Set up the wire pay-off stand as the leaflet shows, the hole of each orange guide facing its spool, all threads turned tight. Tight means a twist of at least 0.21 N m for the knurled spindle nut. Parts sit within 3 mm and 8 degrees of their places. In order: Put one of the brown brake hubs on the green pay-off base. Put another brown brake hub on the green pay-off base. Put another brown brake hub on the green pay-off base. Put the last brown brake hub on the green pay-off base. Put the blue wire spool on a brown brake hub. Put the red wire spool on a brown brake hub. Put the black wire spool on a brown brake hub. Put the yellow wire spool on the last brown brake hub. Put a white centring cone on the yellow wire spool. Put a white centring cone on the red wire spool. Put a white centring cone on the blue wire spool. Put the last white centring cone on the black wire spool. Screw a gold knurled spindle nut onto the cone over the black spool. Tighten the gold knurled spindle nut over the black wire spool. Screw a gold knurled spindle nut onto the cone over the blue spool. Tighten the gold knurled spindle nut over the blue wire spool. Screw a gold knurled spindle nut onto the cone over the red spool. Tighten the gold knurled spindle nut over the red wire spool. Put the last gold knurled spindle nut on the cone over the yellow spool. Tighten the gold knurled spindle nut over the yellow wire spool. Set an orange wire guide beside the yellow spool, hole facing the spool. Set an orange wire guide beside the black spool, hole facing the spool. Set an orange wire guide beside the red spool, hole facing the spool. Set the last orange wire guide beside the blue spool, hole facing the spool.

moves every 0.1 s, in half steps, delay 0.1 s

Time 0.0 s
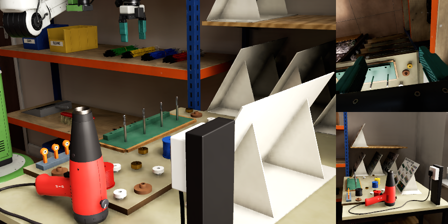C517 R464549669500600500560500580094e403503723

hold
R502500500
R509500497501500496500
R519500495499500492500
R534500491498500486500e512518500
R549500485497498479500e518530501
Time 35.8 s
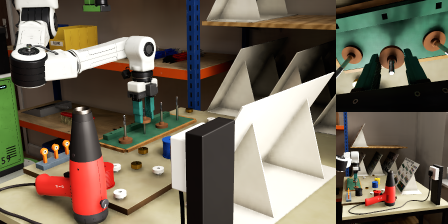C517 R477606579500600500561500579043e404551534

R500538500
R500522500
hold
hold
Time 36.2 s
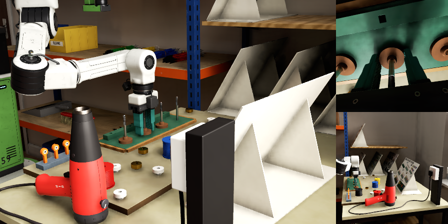C517 R477615579500600500561500579043e403555535

hold
R500500500500500500515
hold
hold
hold
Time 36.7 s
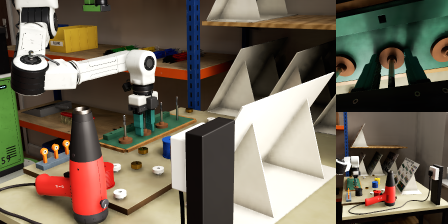C517 R477615579500600500561500579047e403556535

hold
hold
R498488500
R498470500
R502444500
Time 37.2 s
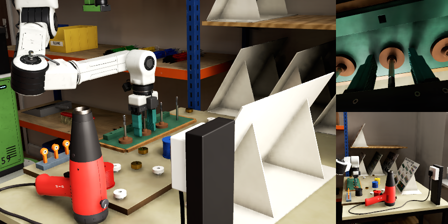C517 R477614579500600500561500579058e403555535

R508418501e518452491
R522406501e533440493
R544408501e551440500
R570428503e569452510
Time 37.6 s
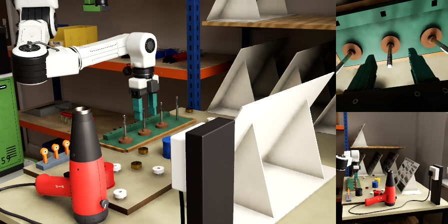C517 R479599579500600500561500579058e406546534

R593452502e582464520
R605476502e587478529
R609490502e589486538
R611498503e588488544
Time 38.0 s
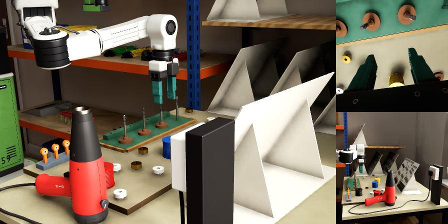C517 R497588580500600500561500579058e423538537

R611502503e588490550
R611504501e585492555
R611508501e582492561
R611516501e581492569
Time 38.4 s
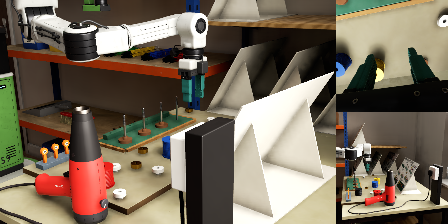C517 R521588580499600500561500579058e441536547

R609524502
R601536501
R585554501
R561560497
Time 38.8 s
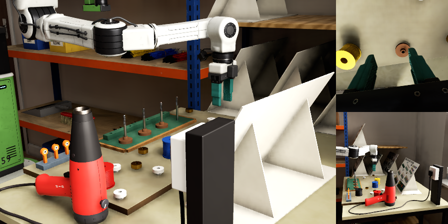C517 R543593580499600501561500579058e459535564

R535554497
R512538498
R502518498
hold
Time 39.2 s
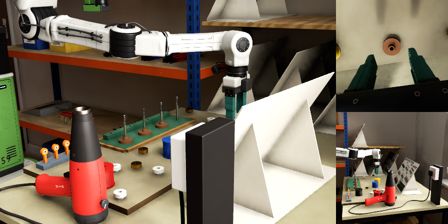C517 R552603580500600500561500579058e466540575

R500502498
hold
hold
hold
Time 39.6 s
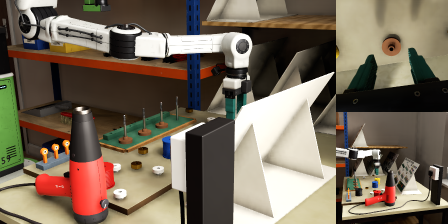C517 R552604580500600500561500579058e466540575

hold
R498514500
R498530500
R500546500
R500550500e506522513
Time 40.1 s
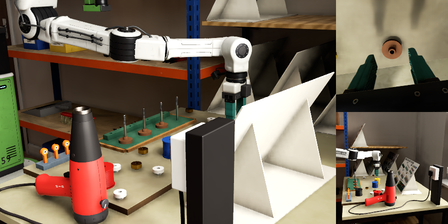C517 R552608580500600500561500579058e466542576

R500546502e502514510
R500534500e503514509
R500518500
hold
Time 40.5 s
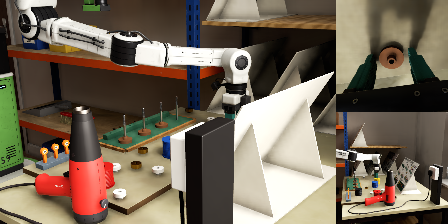C517 R552617580500600500561500579058e466546578

hold
hold
R500500500500500500460
R500498500500500500460
R500498500500500500460
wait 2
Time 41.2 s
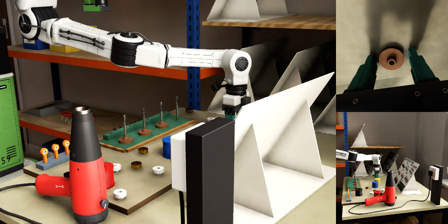C517 R552617580500600500561500579056e466546579

R498500500500500500460
R498500500500500500460
R500500500500500500490
R500496500500500500490
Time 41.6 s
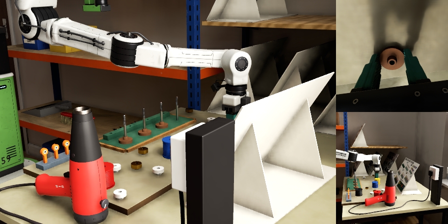C517 R552617580500600500561500579043e466546578

R500480502500500500490
R498458502
R491430507
R480412513e482458457
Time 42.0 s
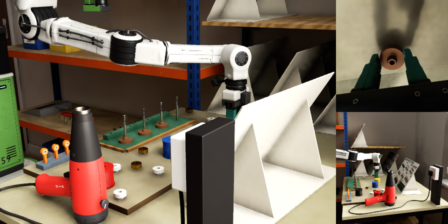C517 R551612580500600500561500579043e466545577

R464408525e474456447
R448414537e468464445
R432432548e464480446
R421452557e459492449
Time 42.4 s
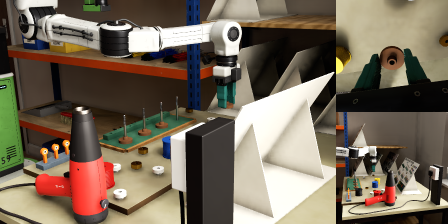C517 R543593587501600499561500579043e460537566

R414472562e462496456
R411486565e467504465
R409496567e470510471
R409502567e475514478
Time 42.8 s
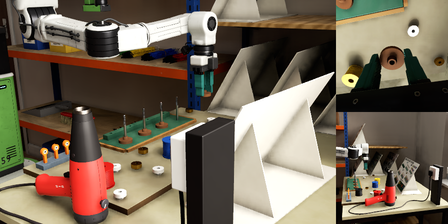C517 R525588600501600499561500579043e452536557

R413506564e478514483
R420508559e485516490
R439510545e489514492
R457512530
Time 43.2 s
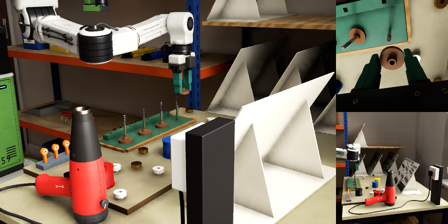C517 R508589612501600500561500579043e447539553

R480508515
R493504507
hold
hold
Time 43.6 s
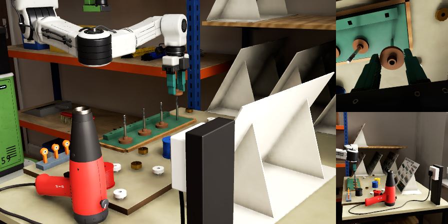C517 R504591615500600500561500579043e446540552

hold
R500506500
R500514500
R500518500
R500520500
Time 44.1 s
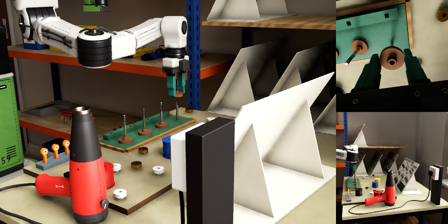C517 R504593615500600500561500579043e446541552

R500532500
R500546500
R500560502
R500566500e491532503
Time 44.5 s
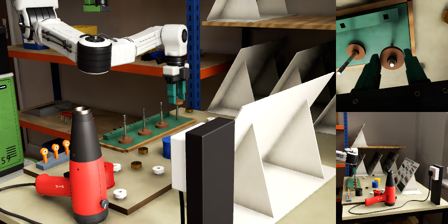C517 R504601615500600500561500579043e445546553

R498562500e491528503
R500550500
R500536500
R500522500
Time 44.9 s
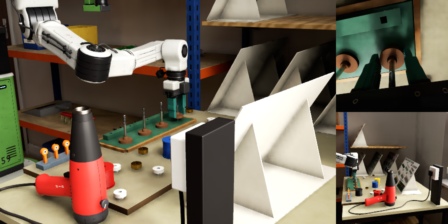C517 R504613615500600500561500579043e444552554

hold
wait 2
R500500500500500500515
hold
hold
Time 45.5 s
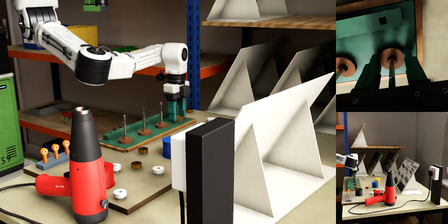C517 R504615615500600500561500579043e444554554

hold
hold
hold
R500488500
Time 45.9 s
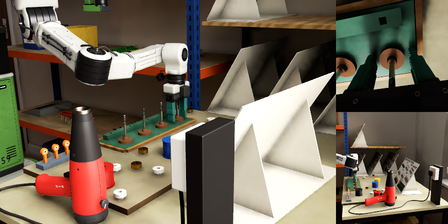C517 R504615615500600500561500579058e444554554

R500470500
R498446500
R498424498e507456491
R500408488e502444484
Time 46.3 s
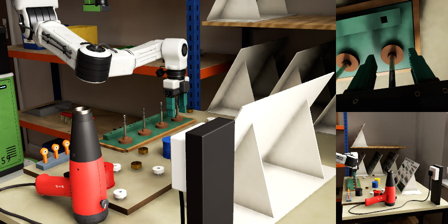C517 R504609615500600500561500579058e444551554

R498404471e493442479
R498416449
R495436426
R494460408
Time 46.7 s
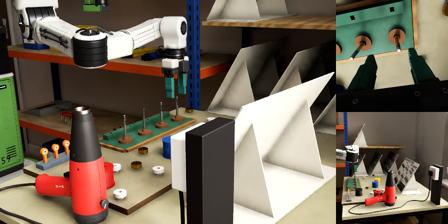C517 R504590609500600500561500579058e443540549

R495480398
R495494396e445492465
R494500394e448492470
R494500394e446496472
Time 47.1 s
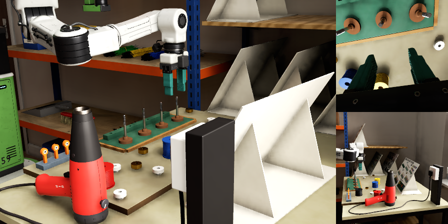C517 R503585589500600500561500579058e432537541

R494502394e451498476
R494504394e458498482
R494508396e460500484
R495516396e464502486
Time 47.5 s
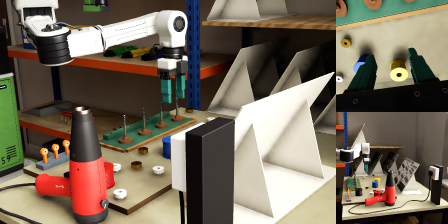C517 R501585566500600500561500579058e421536536

R495524398
R494536406
R496550422
R496556445
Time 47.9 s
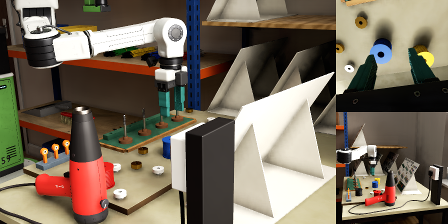C517 R500590545500600500561500579058e415538534

R498548471
R500532490
R500514498
hold
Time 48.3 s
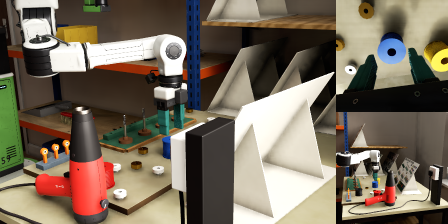C517 R500600537500600500561500579058e413544535

hold
R500500502500500500514
hold
hold
hold
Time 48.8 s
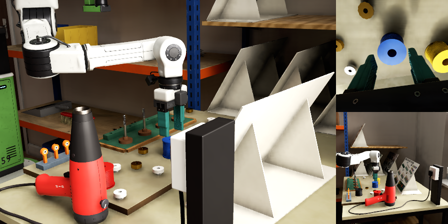C517 R500601537500600500561500579059e413544535

hold
hold
R500500500
R500510500
R500524500e500506502
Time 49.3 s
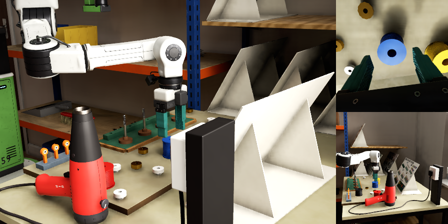C517 R500601537500600500561500579072e413544535

R500534500
R500536500
R500534500
R500526500
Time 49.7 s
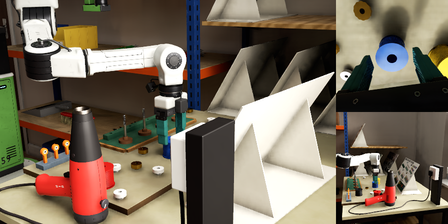C517 R500607537500600500561500579072e414547536

R500514500
hold
hold
R498500502500500500460
R498500500500500500460
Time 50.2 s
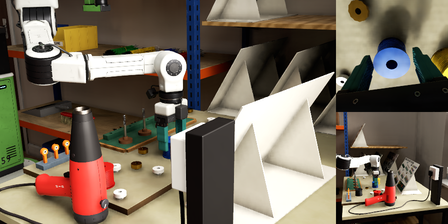C517 R500611537500600500561500579072e414549536

R500500500500500500460
hold
R500498502500500500460
R498498500500500500460
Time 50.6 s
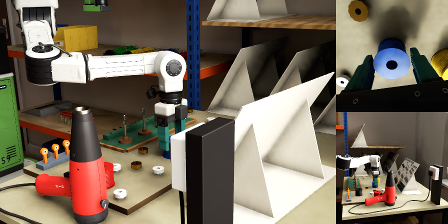C517 R500611537500600500561500579060e414549536

R500498500500500500490
R500498500500500500490
R500496500500500500490
R500480500
R498458502
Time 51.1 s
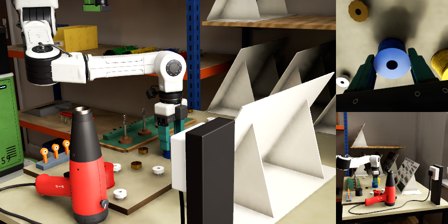C517 R500611537500600500561500579058e413549536

R493432503e494462489
R487412508e488450486
R471406518e476450484
R455414530
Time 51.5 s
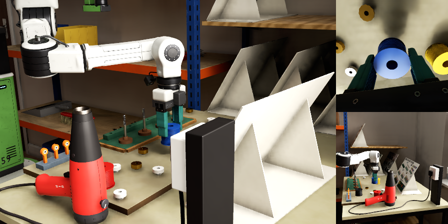C517 R498599538500600500561500579058e412542534

R437434541
R423454551
R415476556e433494488
R412490558e429480489
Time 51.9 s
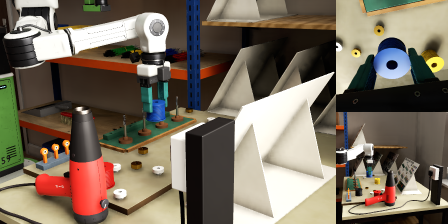C517 R486584546500600500561500579058e402537531

R414498558e432470492
R421500553e436476494
R437506541
R457506528
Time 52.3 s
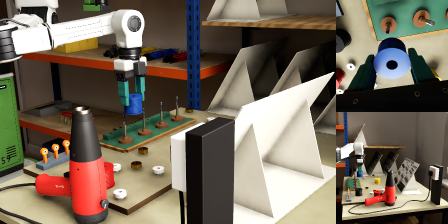C517 R469583558500600500561500579058e388532529

R480504515
R493500505
hold
hold
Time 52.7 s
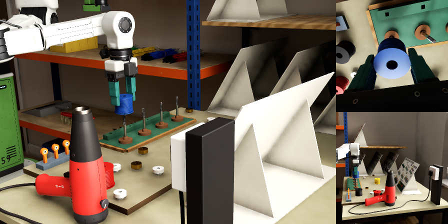C517 R463584562500600500561500579058e384533530

R498508500
R498516502
R500522502
R500524502
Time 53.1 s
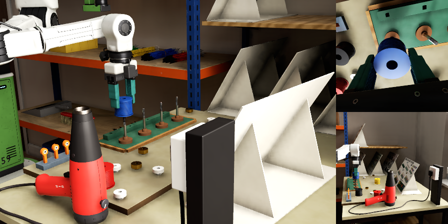C517 R463587562500600500561500579058e383534530

R500542500
R500560500
R500568500
R500564500e493532505
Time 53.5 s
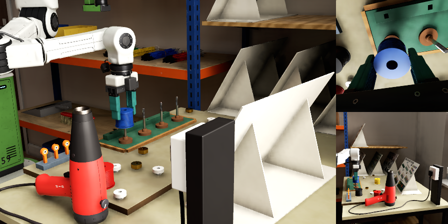C517 R463597562500600500561500579058e383541530

R498546500
R498528500
R500512502
hold
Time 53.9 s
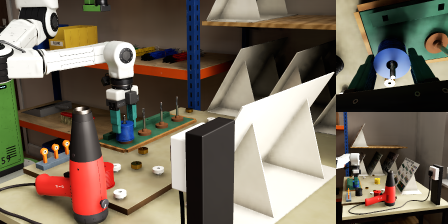C517 R463606562500600500561500579058e382546531

hold
R500498500
hold
R500498500500500500514
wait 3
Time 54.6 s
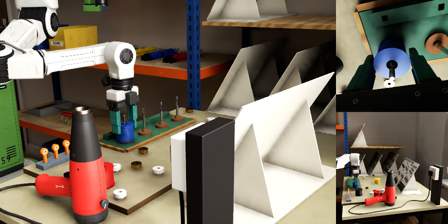C517 R463606562500600500561500579065e382547532

hold
hold
R500490500
R500470500
R500444490
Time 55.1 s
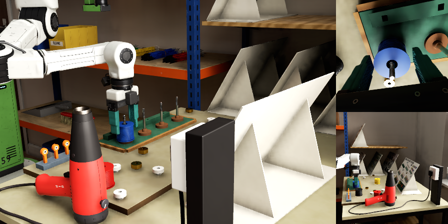C517 R463606562500600500561500579072e382546531

R497420477
R495416453
R493430426
R490454405e468464499
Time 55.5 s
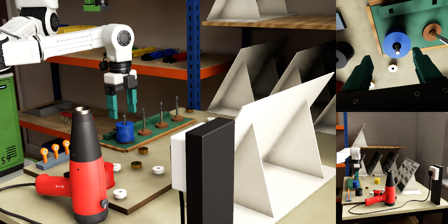C517 R463591557500600500561500579072e381538530

R490476393e467478501
R489492387e473490502
R489500387e484494502
R489504387e492498501
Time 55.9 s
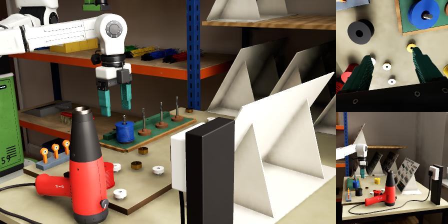C517 R460585535500600501561499579072e374533530

R491506387e500500500
R490514389e508506499
R490522391e514504498
R491536398
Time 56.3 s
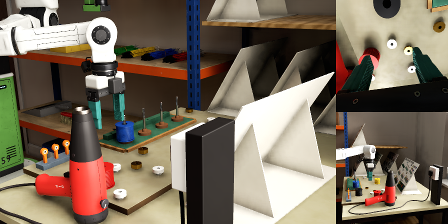C517 R458586511500600501561499579072e374533530

R493552410
R495560437
R497554465
R500538488
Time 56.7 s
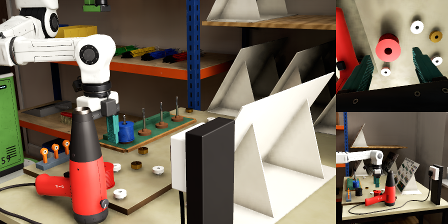C517 R456596493500600501561499579072e379537530

hold
hold
R500500500
hold
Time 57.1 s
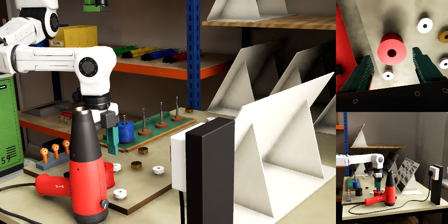C517 R456601491500600500561500579072e379540530

hold
hold
R500510500
R500522500e500506502
R500534502
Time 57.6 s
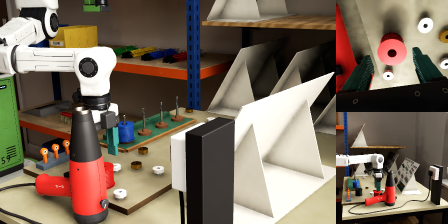C517 R456602491500600500561500579072e379540530

R500536502
R500536502
R500526500
R500514500
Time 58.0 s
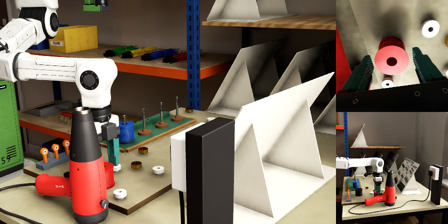C517 R456609491500600500561500579072e380544531

R500506500
hold
hold
hold
